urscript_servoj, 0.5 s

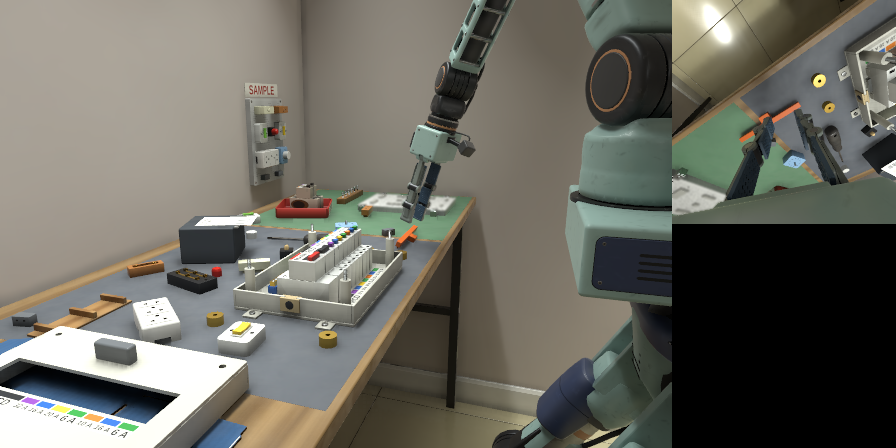R joints 61 32 13 116 14 24 -45, 385 -334 862, 28 0 -96, 31 95 9, 38. Torso joints 339. Base. Camera 157 722 1093, 35 -91 -23, -93 -36 -2
servoj([1.0635, 0.5501, 0.2230, 2.0225, 0.2529, 0.4123, -0.7820])
rq_move(184)
set_torso([0.339])
set_base([0.000, 0.000, 0.0000])

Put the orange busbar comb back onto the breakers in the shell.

servoj([1.3186, 0.6471, 0.3929, 1.9748, 0.1930, 0.3751, -1.1839])
